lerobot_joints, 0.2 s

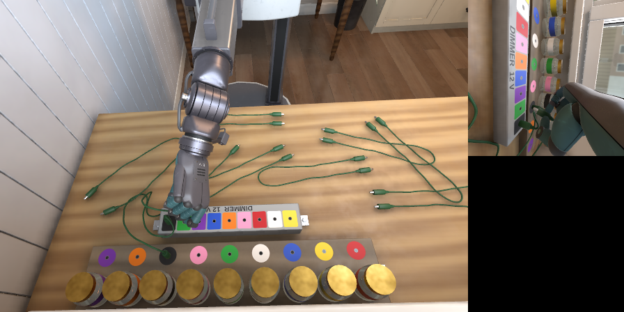R joints -3 81 140 -28 -26 -29, 831 -28 88, 41 -63 -66, 84 55 0, 0, tips 18 37 103, 19 59 104, 7 32 70, -8 28 64, -17 31 56. Torso joints 609. Base. Camera 1004 143 582, -55 -11 -83, -13 99 -5
{"j1.pos": -2.6, "j2.pos": 81.0, "j3.pos": 139.7, "j4.pos": -27.9, "j5.pos": -26.4, "j6.pos": -28.8, "grip.pos": 0, "thumb_x.pos": 18.4, "thumb_y.pos": 37.0, "thumb_z.pos": 103.0, "index_x.pos": 19.4, "index_y.pos": 59.2, "index_z.pos": 103.7, "middle_x.pos": 7.1, "middle_y.pos": 32.5, "middle_z.pos": 69.5, "ring_x.pos": -7.7, "ring_y.pos": 28.3, "ring_z.pos": 63.7, "little_x.pos": -16.8, "little_y.pos": 30.7, "little_z.pos": 56.0, "t1.pos": 608.7, "forward.pos": 0.0, "left.pos": 0.0, "turn_left.pos": 0.0}

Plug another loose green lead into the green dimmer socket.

{"j1.pos": -2.6, "j2.pos": 81.0, "j3.pos": 139.7, "j4.pos": -27.8, "j5.pos": -26.4, "j6.pos": -28.9, "grip.pos": 0, "thumb_x.pos": 17.6, "thumb_y.pos": 40.7, "thumb_z.pos": 99.6, "index_x.pos": 20.5, "index_y.pos": 52.8, "index_z.pos": 100.3, "middle_x.pos": 7.1, "middle_y.pos": 32.7, "middle_z.pos": 68.9, "ring_x.pos": -7.9, "ring_y.pos": 28.4, "ring_z.pos": 62.4, "little_x.pos": -16.1, "little_y.pos": 30.8, "little_z.pos": 56.5, "t1.pos": 608.7, "forward.pos": 0.1, "left.pos": 0.2, "turn_left.pos": 0.0}
